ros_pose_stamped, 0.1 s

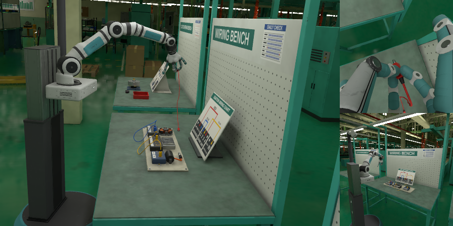R 659 532 1180, 22 47 -86, 54 -79 -29, 4, tips 0 -4 138, 89 -29 145, 12 6 142, -12 6 142, -95 -31 143. Base. Camera 836 -1891 1531, -8 96 -27, 99 10 6
pose: {position: {x: 0.6588, y: 0.5318, z: 1.1801}, orientation: {x: -0.930, y: -0.251, z: -0.172, w: 0.205}}
gripper: {position: 0.0038}
thumb: {thumb_x: 0.0000, thumb_y: -0.0037, thumb_z: 0.1382}
index: {index_x: 0.0888, index_y: -0.0286, index_z: 0.1454}
middle: {middle_x: 0.0116, middle_y: 0.0058, middle_z: 0.1423}
ring: {ring_x: -0.0117, ring_y: 0.0057, ring_z: 0.1422}
little: {little_x: -0.0947, little_y: -0.0310, little_z: 0.1433}
base: {forward: 0.0000, left: 0.0000, turn_left: 0.000}

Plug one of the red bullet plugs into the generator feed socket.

pose: {position: {x: 0.6601, y: 0.5379, z: 1.2028}, orientation: {x: -0.926, y: -0.259, z: -0.202, w: 0.187}}
gripper: {position: 0.0000}
thumb: {thumb_x: 0.0000, thumb_y: -0.0006, thumb_z: 0.1362}
index: {index_x: 0.0887, index_y: -0.0285, index_z: 0.1455}
middle: {middle_x: -0.0053, middle_y: -0.0011, middle_z: 0.1322}
ring: {ring_x: 0.0053, ring_y: -0.0013, ring_z: 0.1322}
little: {little_x: -0.0992, little_y: -0.0328, little_z: 0.1402}
base: {forward: 0.0000, left: -0.0001, turn_left: 0.000}
